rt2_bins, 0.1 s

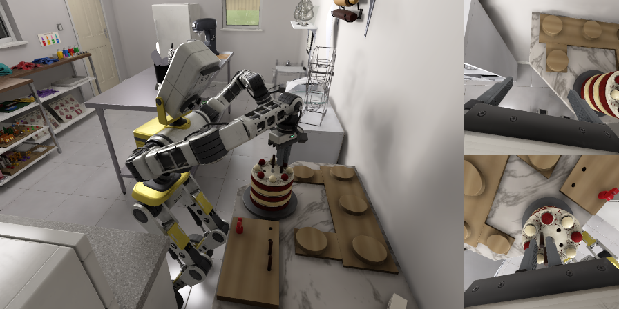R 465 7 192, 0 0 -100, -50 -86 0, 18. L 374 261 198, 50 4 -87, 9 -100 0, 110. Base. Camera 602 -732 676, -35 77 -53, 91 41 0

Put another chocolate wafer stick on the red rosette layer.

0 128 127 137 128 128 128 214 128 128 128 128 128 128 0 128 128 128
